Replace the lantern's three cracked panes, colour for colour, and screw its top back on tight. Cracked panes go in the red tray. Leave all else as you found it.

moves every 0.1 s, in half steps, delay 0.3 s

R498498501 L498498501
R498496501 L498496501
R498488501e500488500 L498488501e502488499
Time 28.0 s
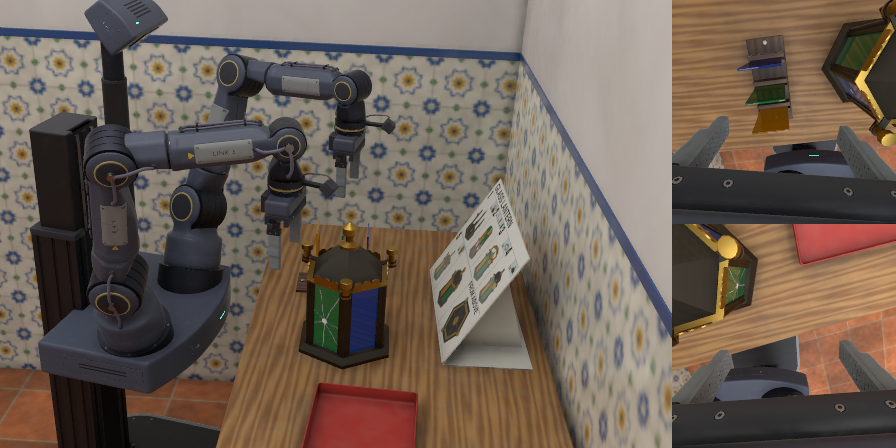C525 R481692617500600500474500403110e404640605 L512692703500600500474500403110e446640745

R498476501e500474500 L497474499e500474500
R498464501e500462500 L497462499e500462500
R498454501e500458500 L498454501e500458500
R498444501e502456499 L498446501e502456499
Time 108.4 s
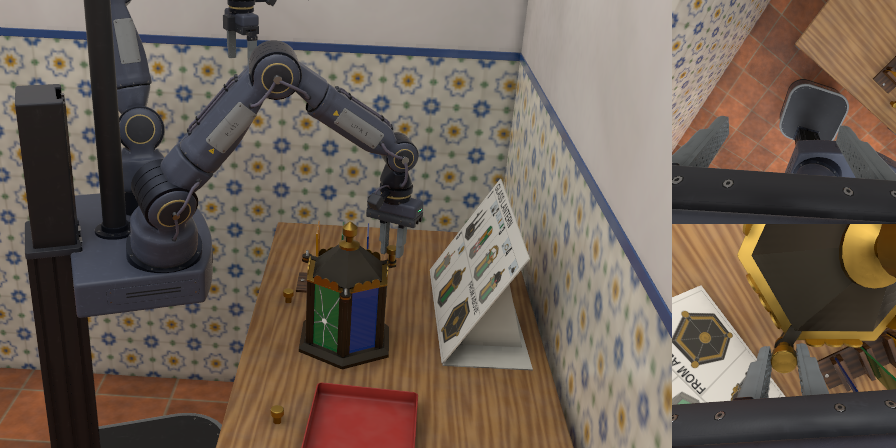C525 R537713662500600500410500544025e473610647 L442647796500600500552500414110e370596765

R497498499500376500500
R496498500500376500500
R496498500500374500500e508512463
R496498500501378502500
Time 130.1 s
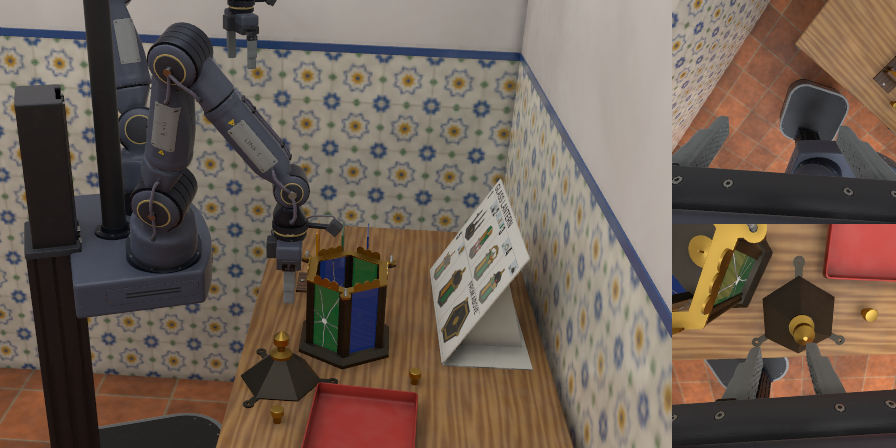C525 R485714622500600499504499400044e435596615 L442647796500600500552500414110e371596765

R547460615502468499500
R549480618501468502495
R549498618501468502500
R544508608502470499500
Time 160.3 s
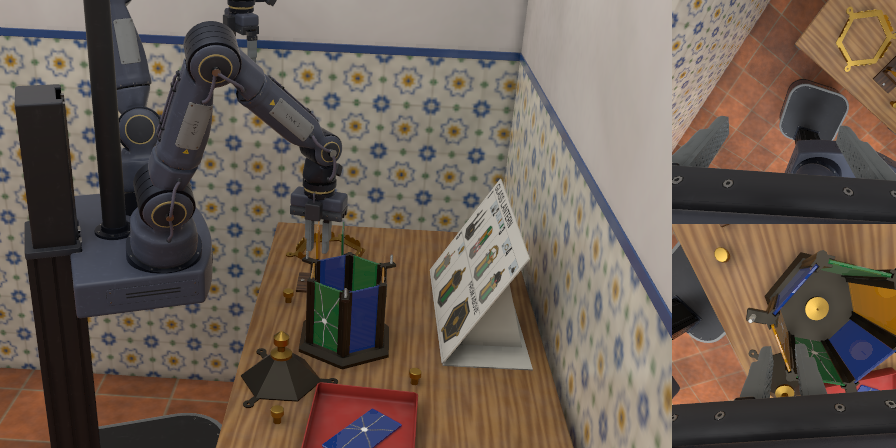C525 R496708654500600500598500478023e448597623 L442647796500600500552500414110e371596765

R497508499
hold
hold
R498524501
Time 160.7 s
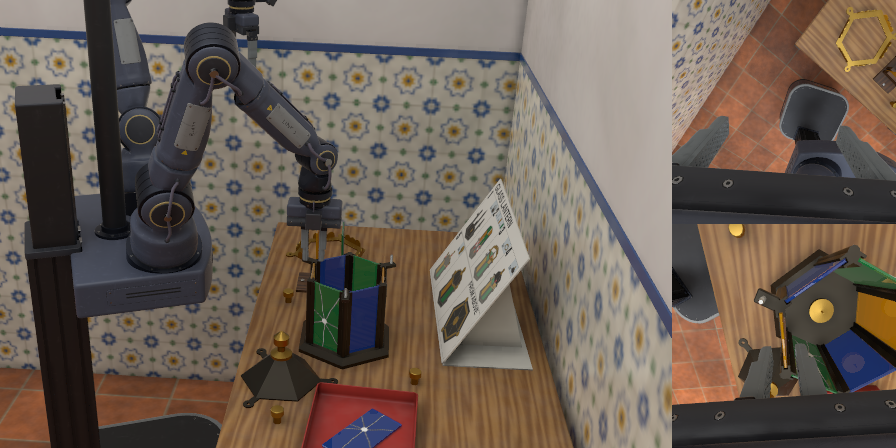C525 R494712651500600500600500495023e447598622 L442647796500600500552500414110e371596765

R500550500
R499556498
R497544499
R497526499
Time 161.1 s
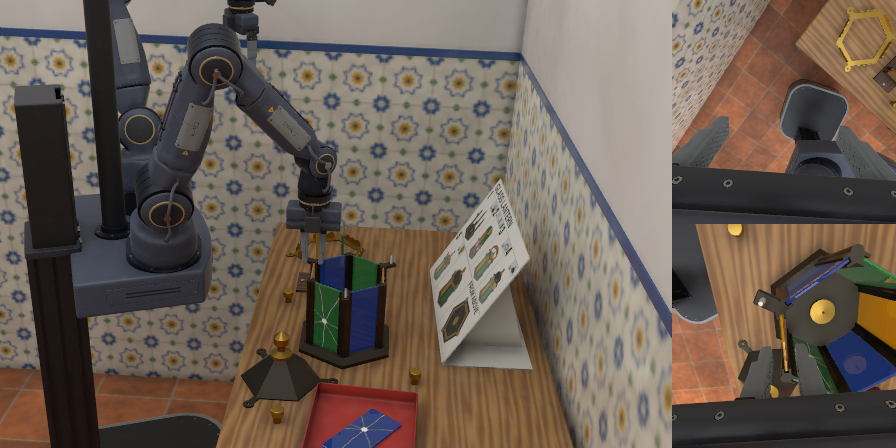C525 R494716651500600500600500495023e449598623 L442647796500600500552500414110e371596765

hold
hold
R498498501500500500478
hold
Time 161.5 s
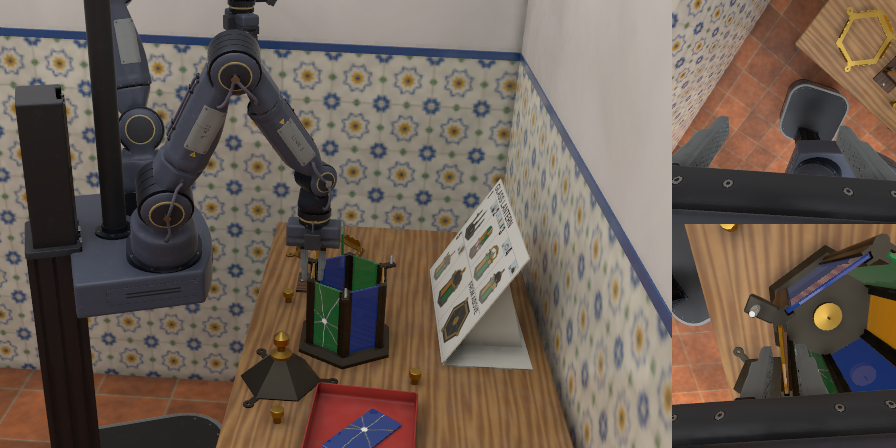C525 R494724651500600500600500495023e457601625 L442647796500600500552500414110e371596765

hold
hold
hold
hold
hold
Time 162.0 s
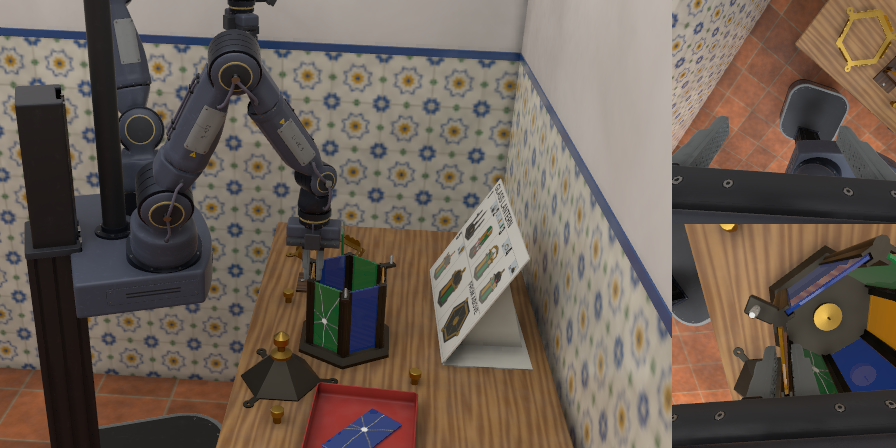C525 R494724652500600500600500495007e457601625 L442647796500600500552500414110e371596765

hold
R499468498
R499436498
R497410499
R497404499
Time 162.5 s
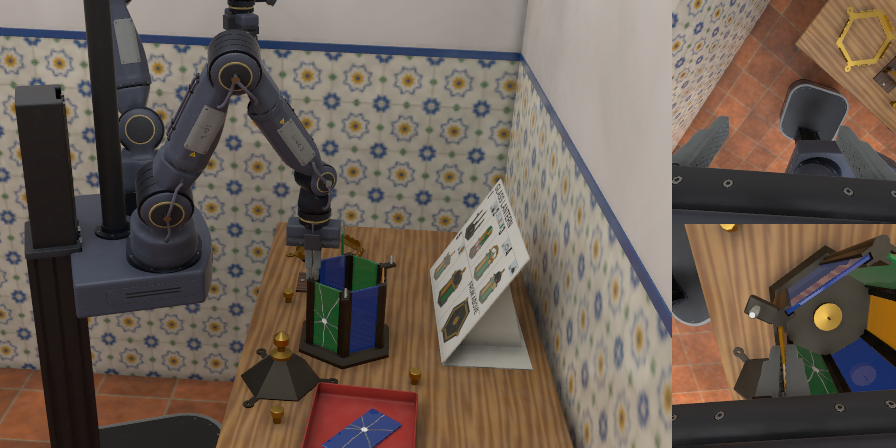C525 R494723651500600500600500495003e457601625 L442647796500600500552500414110e371596765

R499396498
R500396500
R499398498
R500400496500502500500
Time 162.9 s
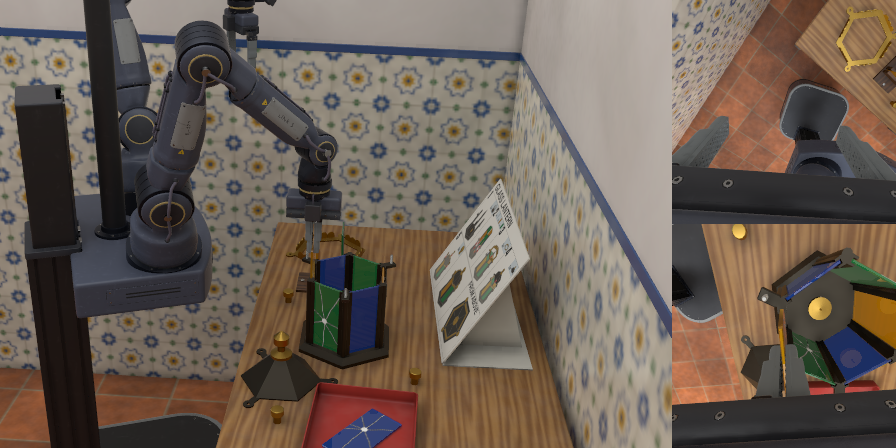C525 R494705651500600500600500495003e444597621 L442647796500600500552500414110e371596765

R502414477500514500500
R507434454500530500500
R512464425500550500500
R518484404502564499500
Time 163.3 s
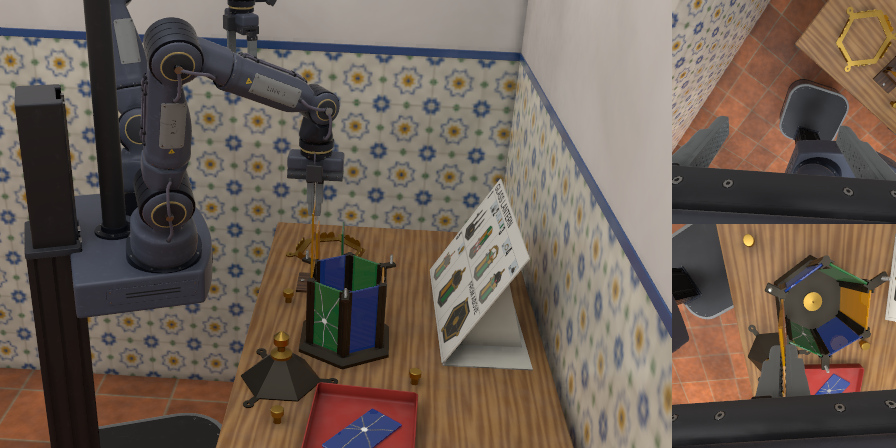C525 R495683651500600500600500493003e432595617 L442647796500600500552500414110e371596765

R521494396507570496500
R522498400512570492500
R521504403517570489500
R521512405522566489500
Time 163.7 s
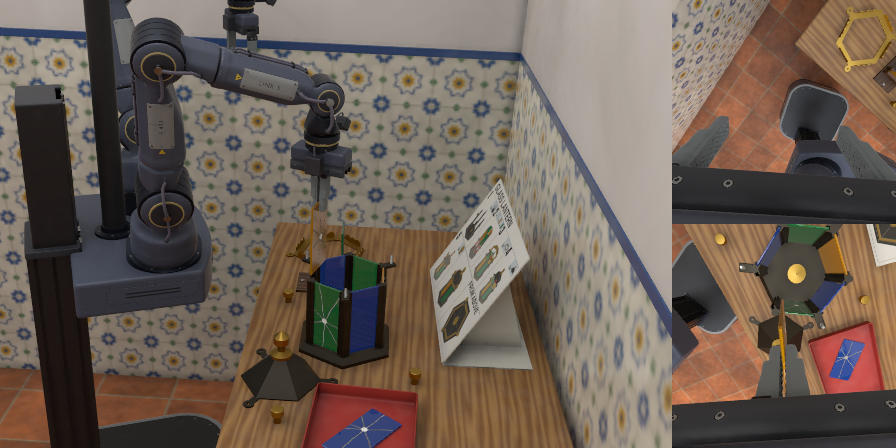C525 R498677635500600502590500457003e426595615 L442647796500600500552500414110e371596765

R521522412526562489500
R521530416531560490500
R520540423535556490500
R519546426537550489500
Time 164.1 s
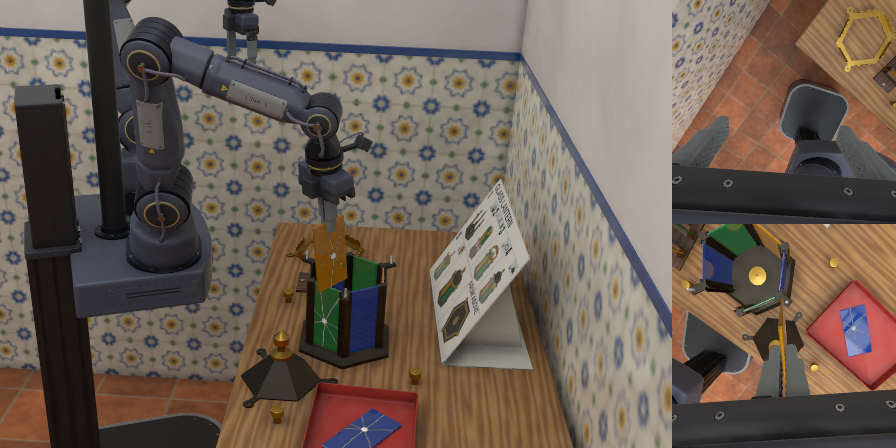C525 R503678615510599513559505419003e423595615 L442647796500600500552500414110e371596765

R518552431538546490500
R518554436539542492500
R516560441541540493500
R518566440544538494500
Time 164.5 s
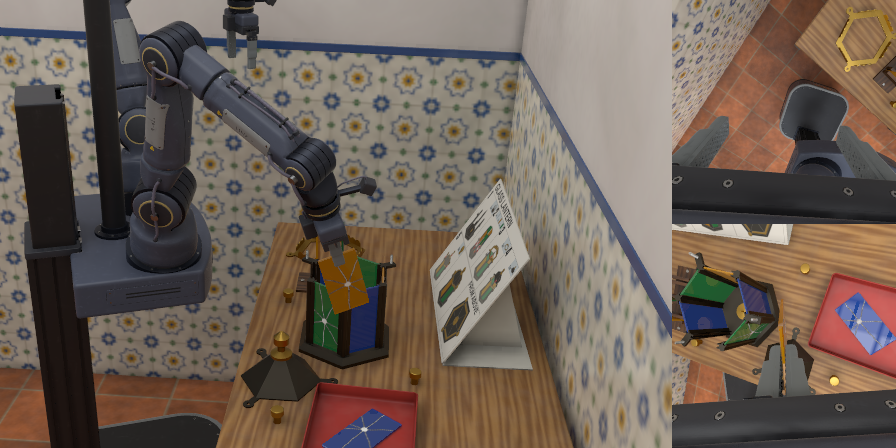C525 R508688598526591532525526407003e432596615 L442647796500600500552500414110e371596765

R517572438547536495500
R516576437547534497500
R517582434550536502500
R517586429551536508500
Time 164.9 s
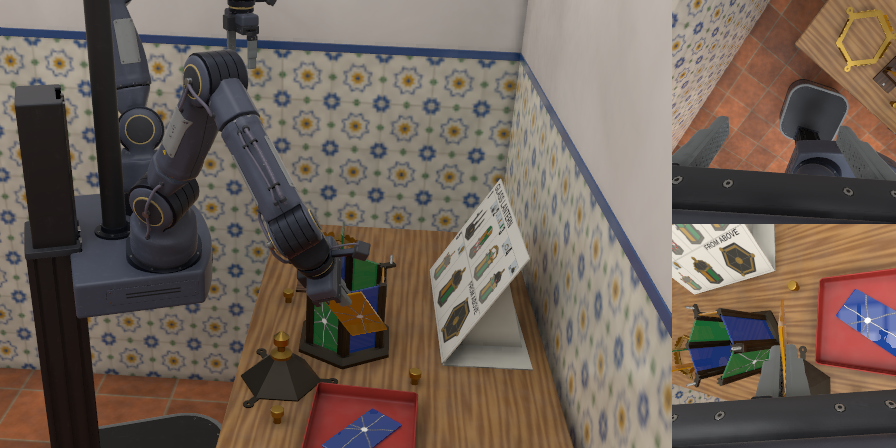C525 R512701586540578549500553415003e451604609 L442647796500600500552500414110e371596765

R517586429546532513500e542632422
R515580435538528515500e527624436
R511570454529520513500
R506550475515512508500
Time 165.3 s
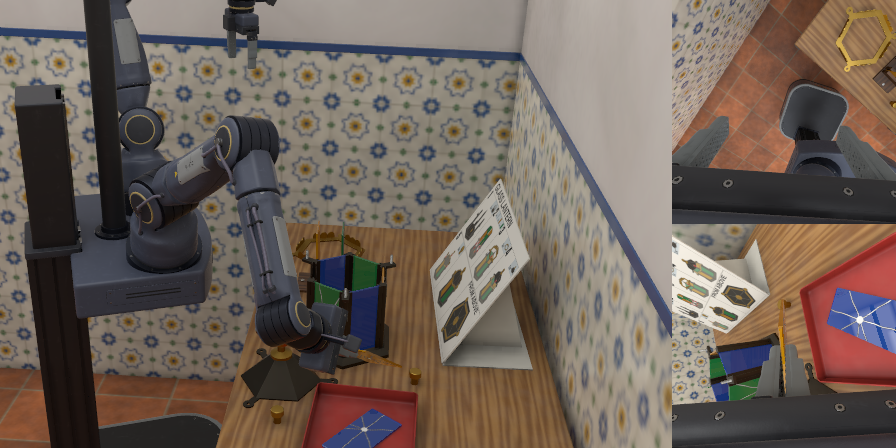C525 R515716573551561560481576438003e466627591 L442646796500600500552500414110e371596765

R501524493506506504500
hold
R498498501
hold
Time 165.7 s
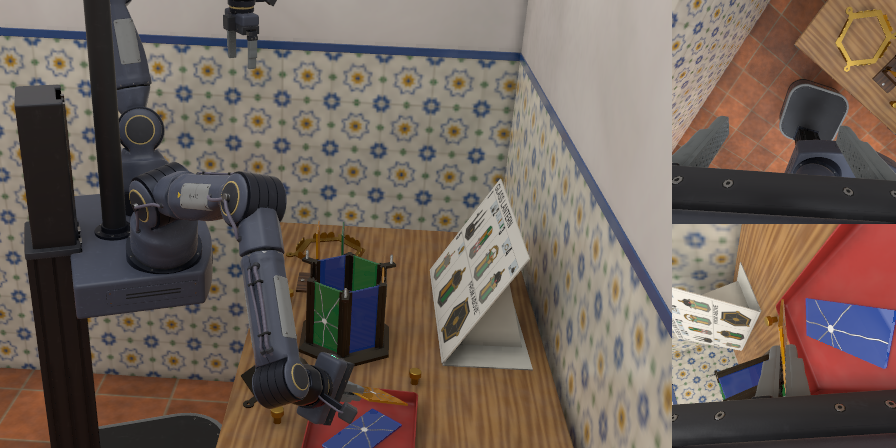C525 R518732562555553565466585459003e469648581 L442646796500600500552500414110e371596765

R498500501
R499516503
R499532503
R499540503
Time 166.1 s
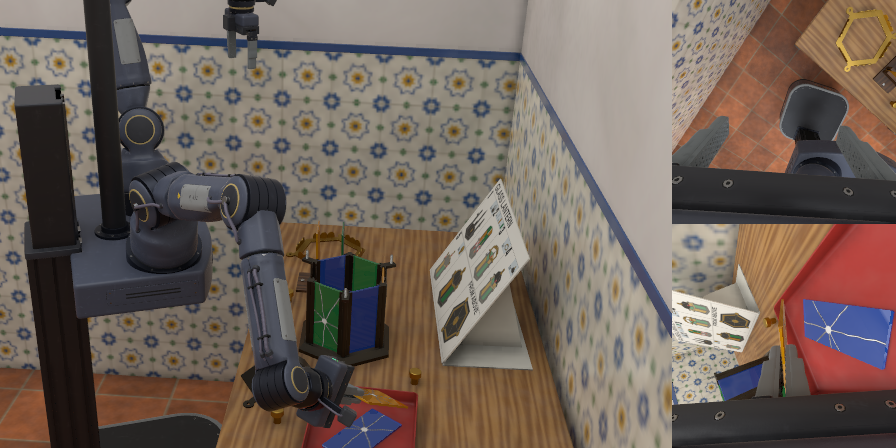C525 R518733562555553564465585460003e469649580 L442646796500600500552500414110e371596765

R498534501500500500540
R498518501500500500540
R498504501500500500540
R498498501500500500540
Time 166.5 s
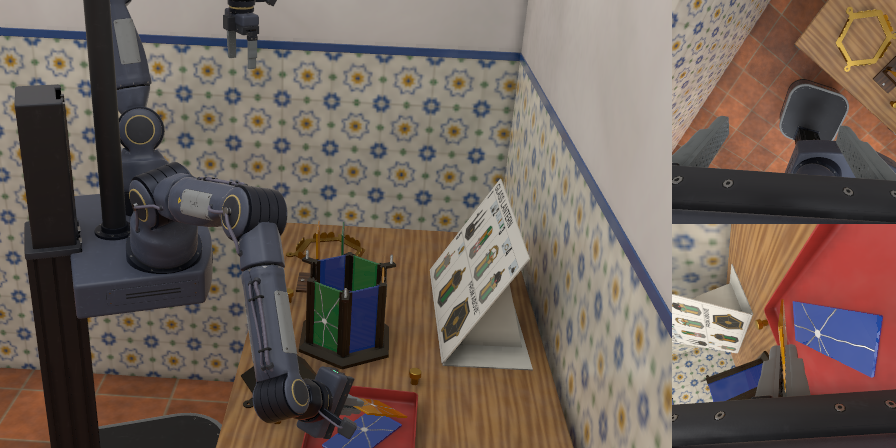C525 R518740562555553565465585460003e470654579 L442646796500600500552500414110e371596765

R496498502500500500540
R496498502499500498540
R498498501499500498540
R498496501500500500540
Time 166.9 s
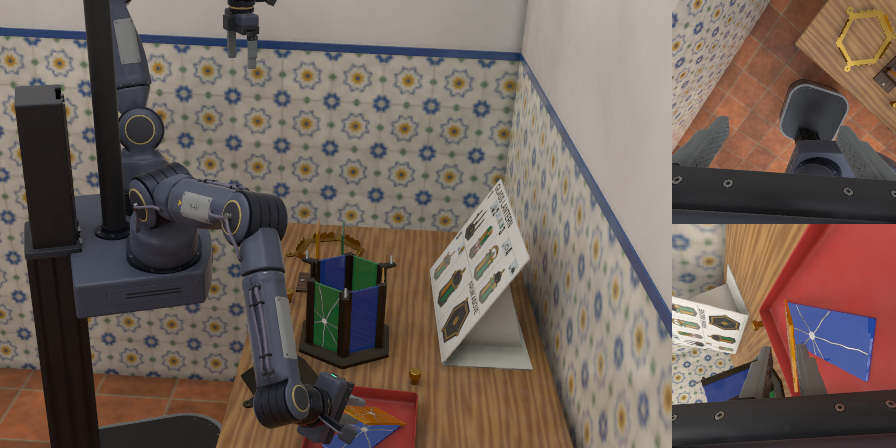C525 R518741562555553565465585460030e470656579 L442646796500600500552500414110e371596765

R498496501500500500540
R498498501500500500540
R498498501500500500527
hold
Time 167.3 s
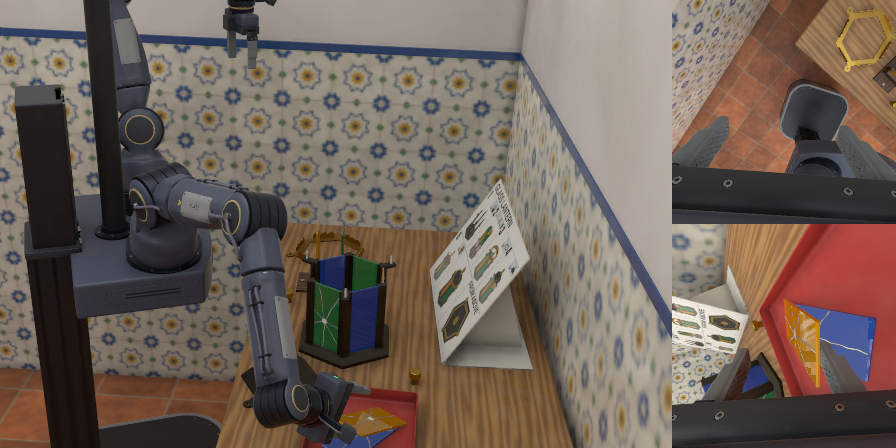C525 R518741562555553565465585460076e470656578 L442646796500600500552500414110e371596765

hold
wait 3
R497496504
hold
hold
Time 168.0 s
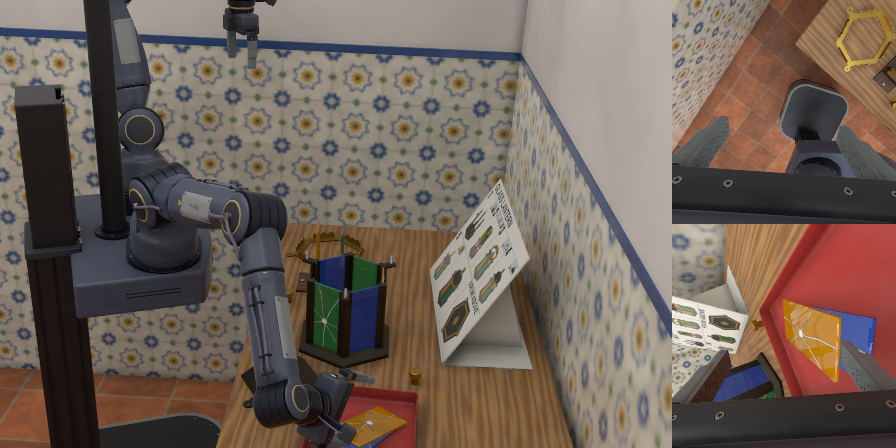C525 R518741562555553565465585460110e470656578 L442646796500600500552500414110e371596765

hold
R496510497
R493522495
R483514484
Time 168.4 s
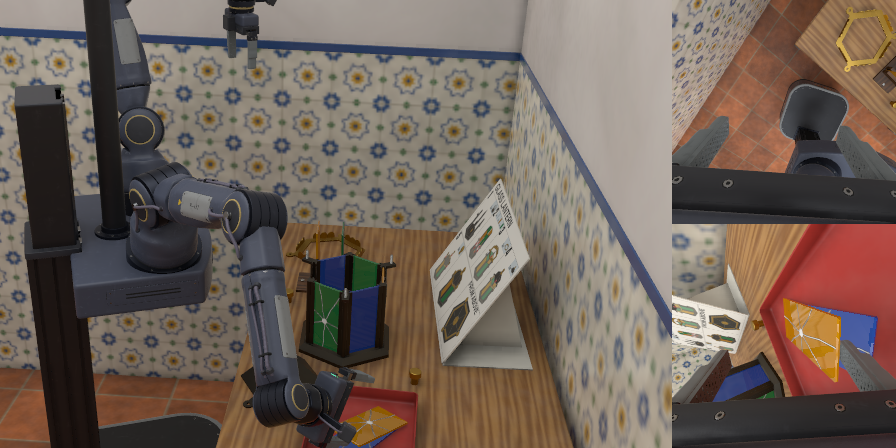C525 R518741562555553565465585460110e470656579 L442646796500600500552500414110e371596765

R475490477
R480450481
R491416495496500502500
R496398515487496502500e506404539
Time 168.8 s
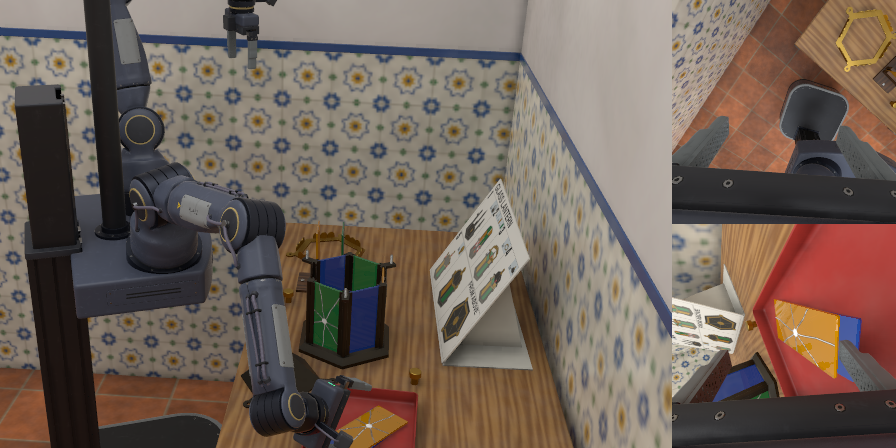C525 R516744560555553565465585460110e469659577 L442646796500600500552500414110e371596765

R494400538479490502493
R490426571469482500500
R487454600456474497487
R484468613451466500500
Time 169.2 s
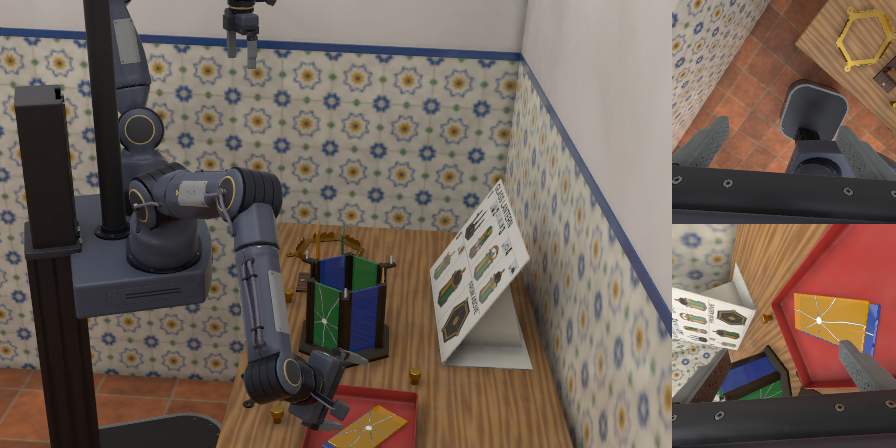C525 R514727560554557562466582454110e468646580 L442646796500600500552500414110e371596765

R482468613446462504494
R482470613446460508500
R481468616445458511495
R482470609452458515500
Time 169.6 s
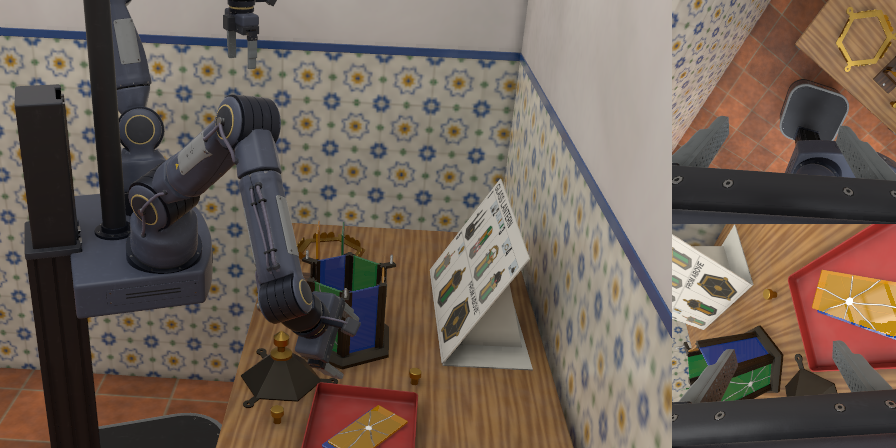C525 R512717581543575551478563426091e466620598 L442647796500600500552500414110e371596765

R483470606454456516494
R482474609458454518500
R484476613462452518494
R484478617466450517500
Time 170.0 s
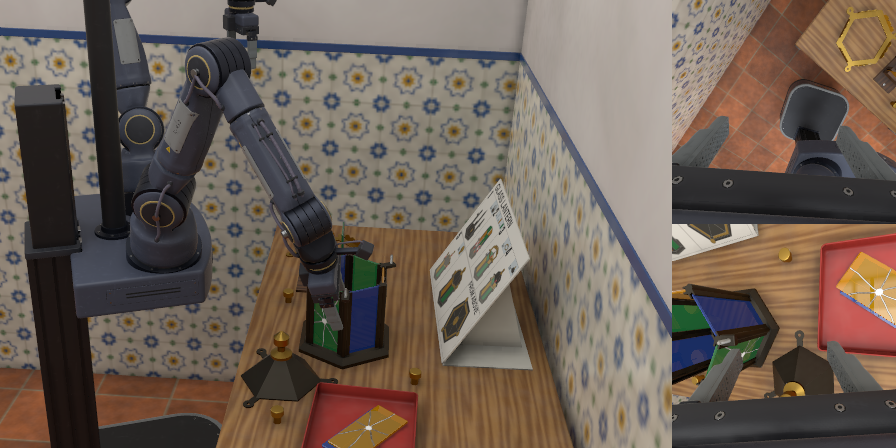C525 R508711604524593529501529404080e451601616 L442647796500600500552500414110e371596765

R486482616472450516495
R484486622479448512500
R487490620487450509494
R485492625494448505500e517498549
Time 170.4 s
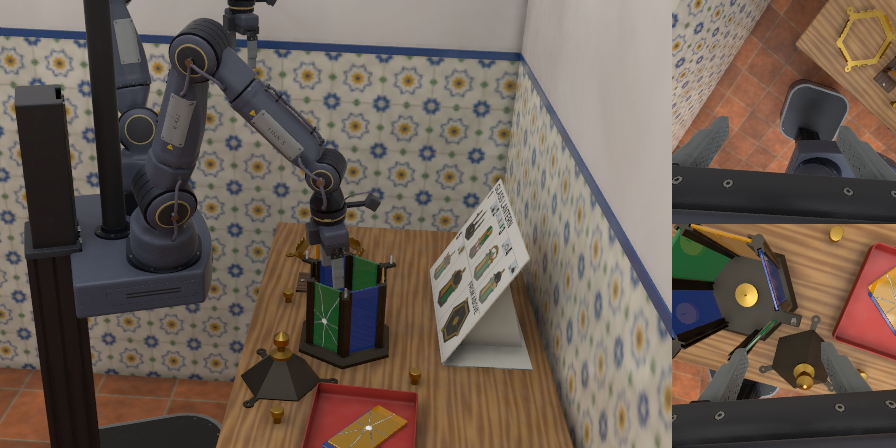C525 R504707628506599508533505406069e443596624 L442647796500600500552500414110e371596765

R487496624499450503494
R487502624500450500500
R489506623500450500494
R489508623502450499500
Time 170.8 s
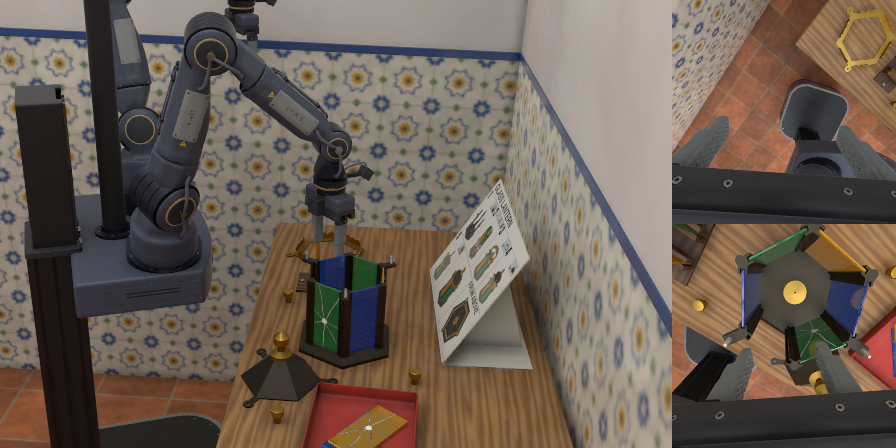C525 R502705650500600499561499421063e445595633 L442647796500600500552500414110e371596765

R490508625503450501494
R488508622503450501500
R488508622502450499495
R489508619500452500500
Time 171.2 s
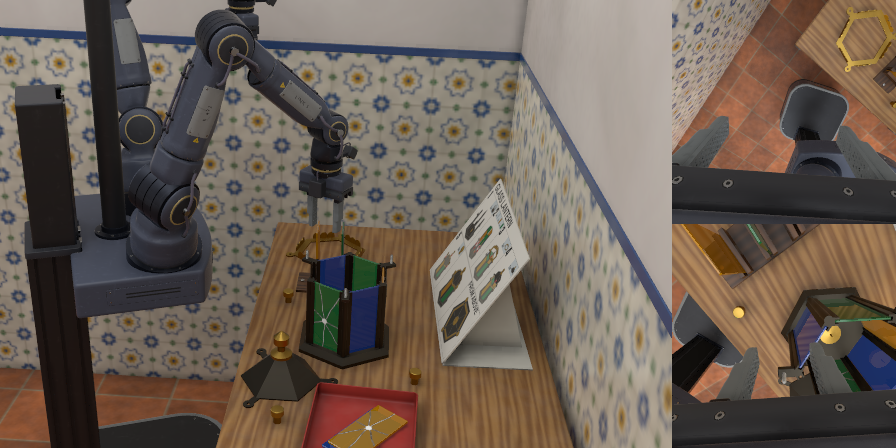C525 R499706680500600499588499452045e450596645 L442647796500600500552500414110e371596765

R490510607500456500500
R494522570502472499500
R496534529502488499500
R498528505503496501500
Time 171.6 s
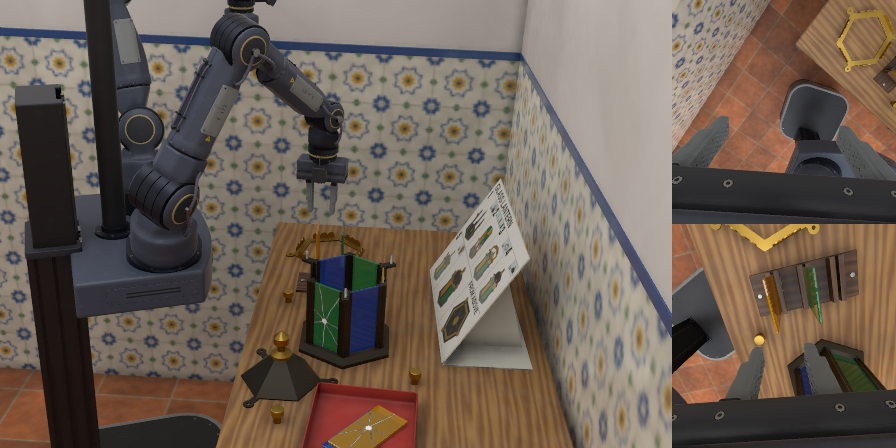C525 R497708706500600499599500486040e456600659 L442647796500600500552500414110e371596765

hold
hold
R498498496
hold
